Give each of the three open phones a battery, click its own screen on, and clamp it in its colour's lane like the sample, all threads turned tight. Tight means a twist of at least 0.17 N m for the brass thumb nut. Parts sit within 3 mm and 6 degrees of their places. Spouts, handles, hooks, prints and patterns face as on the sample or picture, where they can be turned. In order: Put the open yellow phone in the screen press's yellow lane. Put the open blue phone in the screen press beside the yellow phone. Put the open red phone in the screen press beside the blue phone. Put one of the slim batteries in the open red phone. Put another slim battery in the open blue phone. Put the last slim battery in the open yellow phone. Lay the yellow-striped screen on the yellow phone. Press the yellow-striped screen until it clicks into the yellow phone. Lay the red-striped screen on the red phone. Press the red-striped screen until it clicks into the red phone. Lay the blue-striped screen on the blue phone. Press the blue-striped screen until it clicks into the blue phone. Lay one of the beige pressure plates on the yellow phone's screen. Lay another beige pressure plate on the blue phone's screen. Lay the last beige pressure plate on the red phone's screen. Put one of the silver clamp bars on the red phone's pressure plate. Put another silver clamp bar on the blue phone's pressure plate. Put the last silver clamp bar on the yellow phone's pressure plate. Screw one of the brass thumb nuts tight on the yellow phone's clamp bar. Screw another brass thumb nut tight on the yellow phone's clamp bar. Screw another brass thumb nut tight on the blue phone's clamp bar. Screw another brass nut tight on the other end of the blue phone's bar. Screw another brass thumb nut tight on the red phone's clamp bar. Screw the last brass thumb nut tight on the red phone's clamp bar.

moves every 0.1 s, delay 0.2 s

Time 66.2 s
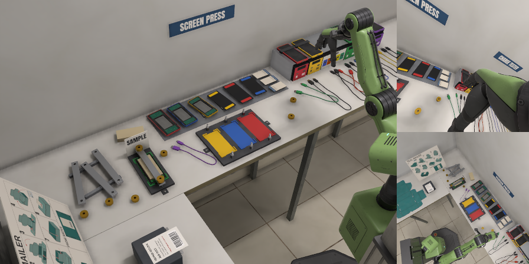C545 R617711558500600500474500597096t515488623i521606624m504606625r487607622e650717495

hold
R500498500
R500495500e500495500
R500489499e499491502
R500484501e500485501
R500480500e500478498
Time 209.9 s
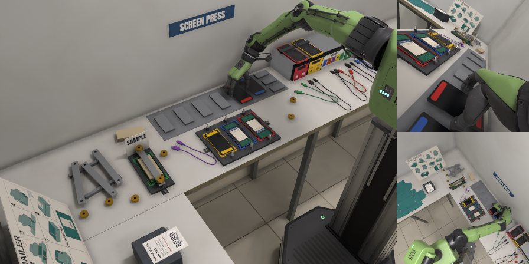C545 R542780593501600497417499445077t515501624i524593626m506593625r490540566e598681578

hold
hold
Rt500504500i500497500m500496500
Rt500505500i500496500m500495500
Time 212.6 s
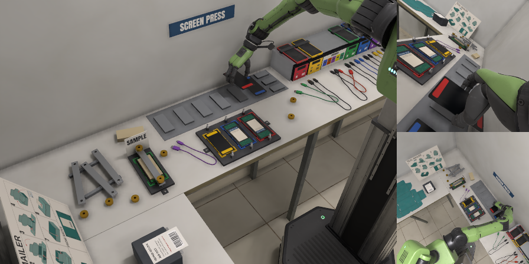C545 R542763594499600500417499444065t515507624i524587626m506587625r490540563e599664578

hold
hold
R500504489500500499500
R501509477500499498500
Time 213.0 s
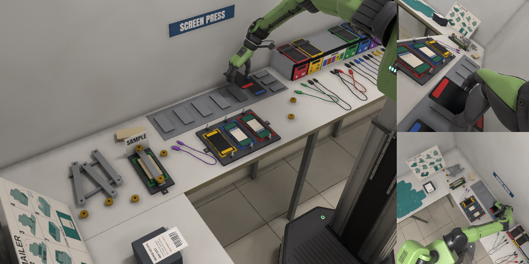C545 R542763593499600500417499445065t515507624i524587626m506587625r490540563e599663578

R502512464501499496500
R504514454501499495500
R506512449501499496500
R509509448501499497500
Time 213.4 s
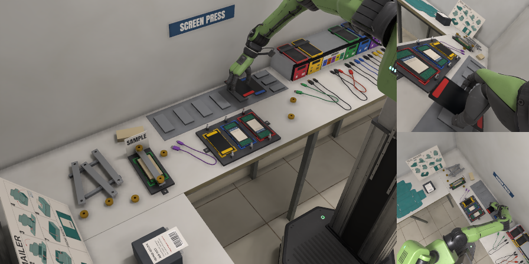C545 R543767581503600501417503444065t515507624i524587626m506587625r490540563e599661578

R512507448501500497500
R514504448502501497500
R518502449
R521500453501502499500
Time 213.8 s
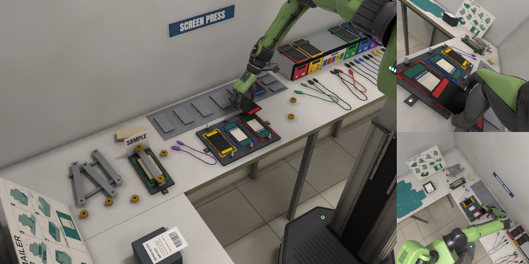C545 R547771559508600503418509444065t515507624i524587626m506587625r490540563e597659578

R519498463500503499500
R514497474500503500500
R508498486
hold
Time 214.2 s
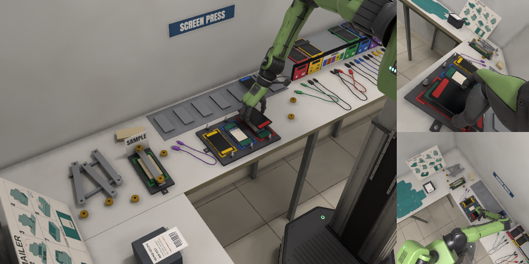C545 R555771540510599504416511447065t515507624i524587626m506587625r490540563e599659579

hold
hold
hold
R500505501499500503500
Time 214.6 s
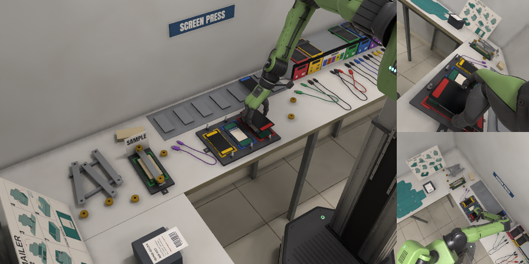C545 R556771538510599504416511447065t515507624i524587626m506587625r490540563e600660579

R501511501499500506500
R502512501500501506500
R501510500500500505500
R500508499500500504500
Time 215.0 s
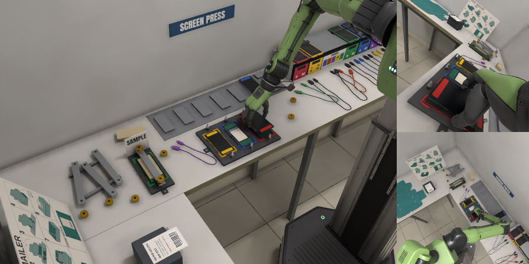C545 R556774538505600503415506447065t515507624i524587626m506587625r490540563e606664579

R500507499499500503500
R500505500
R501503500500500501500
hold
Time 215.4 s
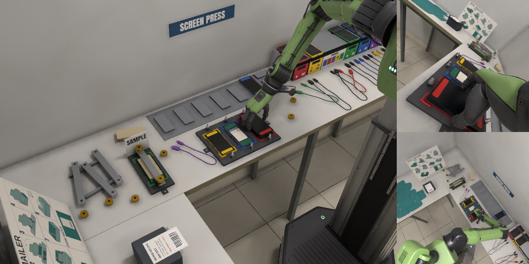C545 R556777538500600503415501447065t515507624i524587626m506587625r490540563e613671577

R500501500r500500499
Rt500501500m500499500r500500499
Rt500499500i500501500m500501500r500500501
Rt500498500i500503500m500502500r500500501
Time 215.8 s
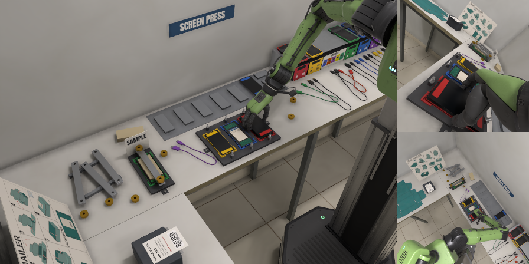C545 R556778538499600503415501448065t515507624i524587626m506587625r490540563e614672577

Rt500496500i500504500m500504500
Rt500496500m500504500
Rt500496500r500500501
Rr500500502
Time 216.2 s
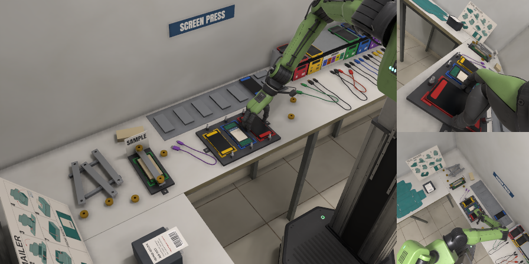C545 R556778538499600503415501448071t515504624i524590626m506590625r490540563e614672577

R500499499
R500496500500500499500i500501500
R499494500501500498500r500500501
hold
R500498500500500499500
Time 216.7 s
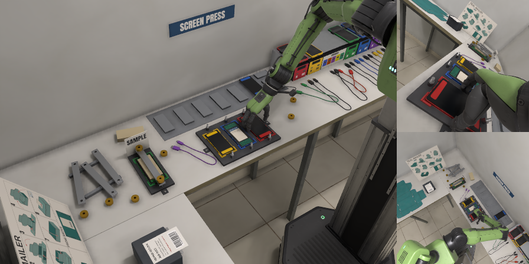C545 R556777538500600503415501447075t515501624i524591626m506592625r490540565e613671577

R501499500
Rt500509500i500493500m500492500
Rt500512500i500489500m500488500
Rt500512500i500489500m500488500
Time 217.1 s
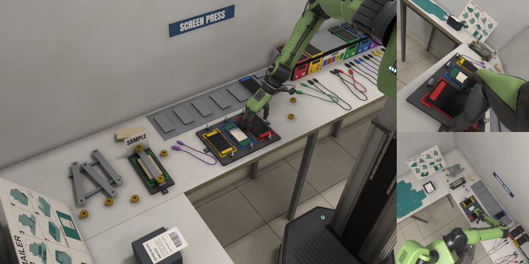C545 R556776538501600503415503447076t515501624i524592626m506592625r490540566e611669578

Rt500511500i500489500m500488500
Rt500509500i500495500m500495500
Rt500502500i500495500m500495500
Rt500502500i500496500
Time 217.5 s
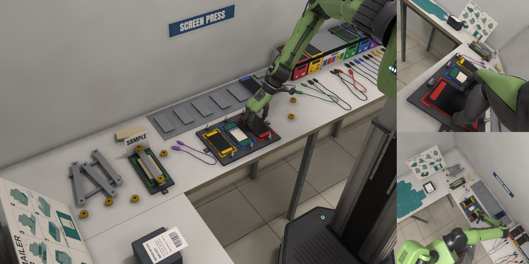C545 R556776538501600503415503447050t515514624i524580626m506578625r490540566e611670578

hold
Rt500502500m500498500r500500498
Ri500499500r501500500
Rm501500500r500500501
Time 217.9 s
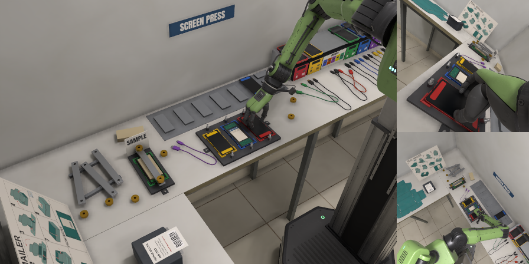C545 R556776538501600503415503448040t515519624i524574626m506574625r490540566e611670578

Rt500501500m500501500r500500501
Rm500501500
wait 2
R500503500498501501500
R501505500497501501500
R501505500498501502500
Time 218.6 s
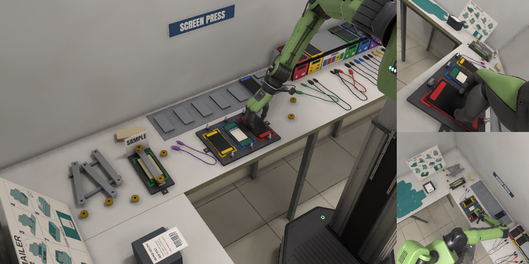C545 R556776538501600503415502448038t515520624i524573626m506573625r490540566e611670578

R501505500
R501505500501500501500i500501500
R500505500501500501500t500499500i500503500m500502500
R500506501
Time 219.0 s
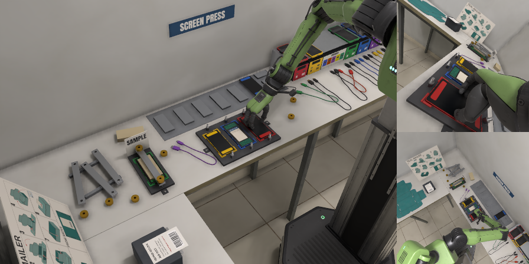C545 R556778538499600500414499449038t515519624i524572625m506573625r490540566e614673577

R501507502501500501500i501505500
Rt502500500
Ri501506500
Ri501506501
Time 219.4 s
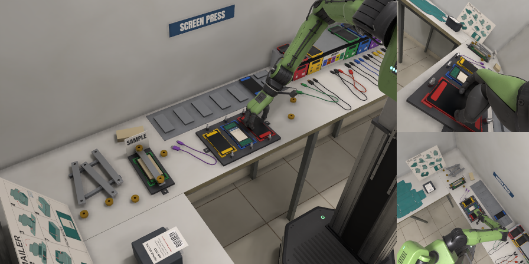C545 R556778538498600502414499448040t514519624i523572625m506575625r490540566e615674576

Rt502500501
Rt503500501
Ri500505501
Rt503500501
R500505503500501500500i500505501
R500502503500501499500t504500501
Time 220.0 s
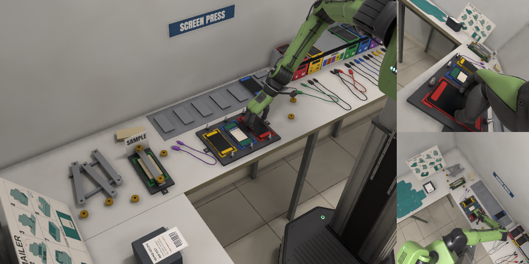C545 R556778538498600502414499448041t514518624i524575625m506575625r490540566e615674576

R498498504500501498500
R493489511501500495500i500503501
R489482516501499493500t499500500i500499500
R492487511501499494500i500496500
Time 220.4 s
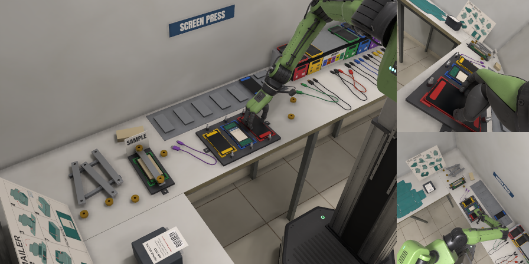C545 R556777539501600502414502449044t517519625i524579626m506575625r490540566e613672577

hold
R501500500500500500500
hold
Rt499500500
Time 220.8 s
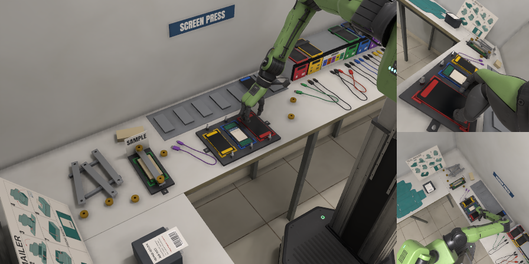C545 R553773543508600503415508448042t516519625i524576626m506575625r490540566e602662579

hold
hold
hold
hold
